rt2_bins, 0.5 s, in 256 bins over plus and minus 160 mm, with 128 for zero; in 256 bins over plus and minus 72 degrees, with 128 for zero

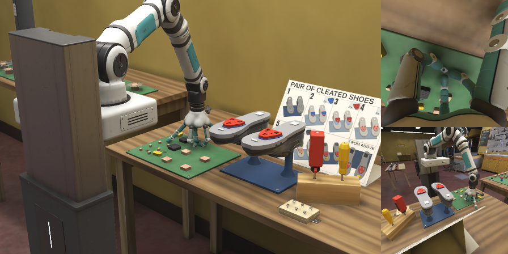R 617 175 -1, 0 0 -100, -61 -79 0, 21, tips 0 -19 132, 112 -37 130, 11 15 132, -11 15 132, -111 -36 131. Base. Camera -800 -1197 809, 66 66 -35, 70 -71 -2

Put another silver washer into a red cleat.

0 128 128 127 128 128 128 235 128 131 128 128 128 128 126 125 128 131 125 128 128 128 128 128 128 128
